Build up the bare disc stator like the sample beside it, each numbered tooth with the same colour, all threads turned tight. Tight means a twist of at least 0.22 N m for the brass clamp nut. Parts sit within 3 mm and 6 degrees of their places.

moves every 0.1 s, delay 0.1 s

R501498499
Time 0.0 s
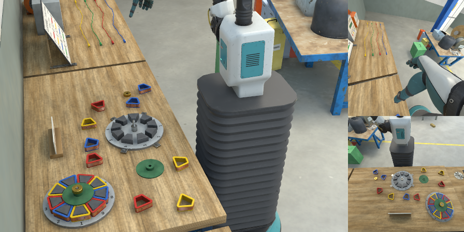C535 R461686735466593516538498592096t515488623i521606624m504606625r487607622l472604602e537617730

Rm500498500
Ri498500500m500481499r500489501l500498501
Ri496500500m500456485r500458494l502476507
Ri495500500m502444462r502436467l506446496
Rm502457456r503447447l507438468
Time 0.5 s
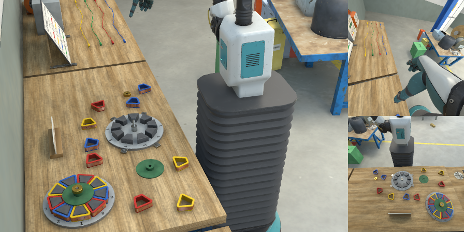C535 R461686735466593516538498592087t515488623i518605624m504574618r487579621l473591608e537617730

Ri498500500m502481467r502475452l504460454
Rm501495486
Rm500498493l501500485
Rm500500495r500500498l501500497
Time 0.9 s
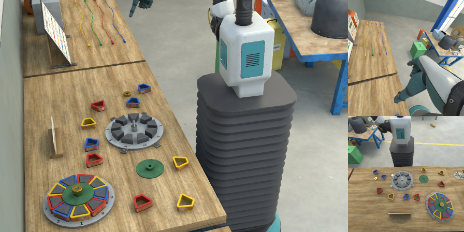C535 R461686735466593516538498592072t515488623i516605624m506543578r490540567l478539564e537617730

Rl501500498 B499501504
B498502514
Rl500500498 B496504527
Rl500500498 B494506540
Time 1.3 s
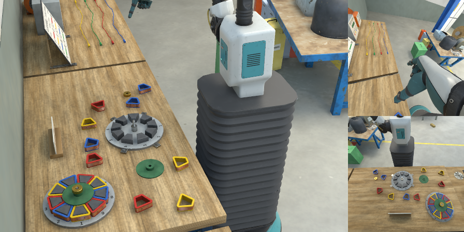C535 R458686730466593514534498594072t515488623i516605624m506544574r490540567l479539562e534617728

B492508552
B490509561
B489509568
B488510573
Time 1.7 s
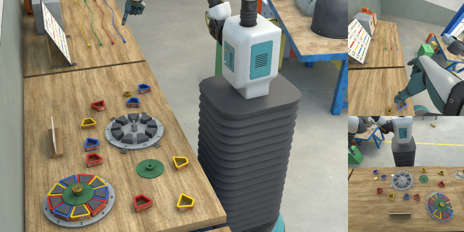C535 R449686705464593508517498599072t515488623i516605624m506544574r490540567l478539560e525617716

B488510574
B488510575
B489510570
B490509564
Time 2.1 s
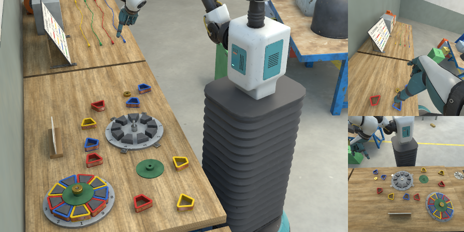C535 R445686677463593501497498600072t515488623i516605624m506544574r490540567l478539560e518617705

B492508555
R501499500 B493506545
B495505533
B497503520
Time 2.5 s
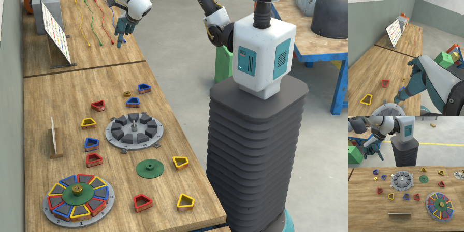C535 R446686653463593495481498598072t515488623i516605624m506544574r490540567l478539560e512617690

hold
hold
hold
hold
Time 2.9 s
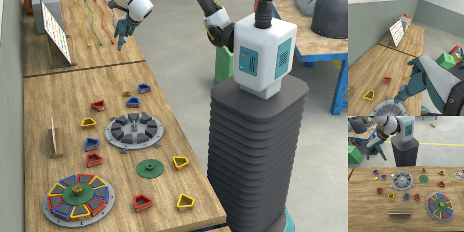C535 R446686651463593494479498598072t515488623i516605624m506544574r490540567l478539560e512617689

hold
hold
R502496500
R502490500e499493503
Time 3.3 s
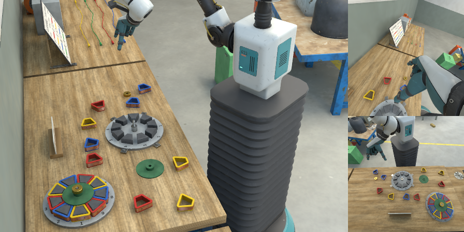C535 R446686651463593494479498598072t515488623i516605624m506544574r490540567l478539560e512617689

R501481500e500484503
R502474501e500478503
R502470501e501477504
R502471501499500501500e501478505
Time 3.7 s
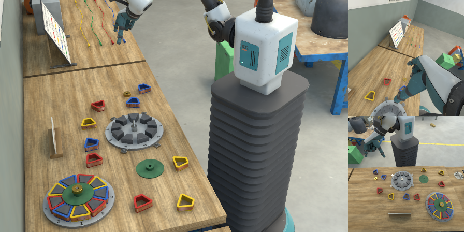C535 R447678651463593494479498598072t515488623i516605624m506544574r490540567l478539560e513611689

R503471501e502478506
R503474501e501479506
R503474501499500501500e501479506
R503475501e500479505
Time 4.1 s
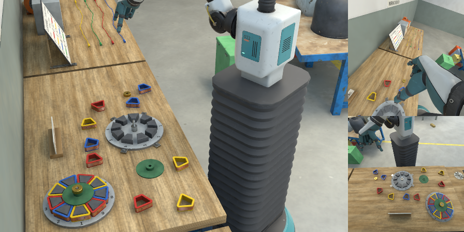C535 R447667652462592493479499598072t515488623i516605624m506544574r490540567l478539560e515602691

R503474501e500478505
R502474500e500478504
R502475500e499479504
R502478500e498480504
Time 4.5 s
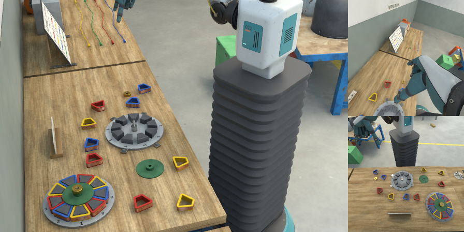C535 R448657653462592492479500598072t515488623i516605624m506544574r490540567l478539560e516592692

R502483500e496482504
R501492499
hold
hold
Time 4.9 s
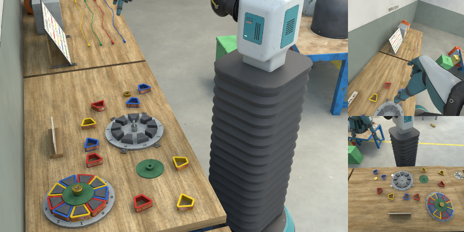C535 R448652653462592492479499598072t515488623i516605624m506544574r490540567l478539560e515585692

hold
hold
hold
R502498499499500501500
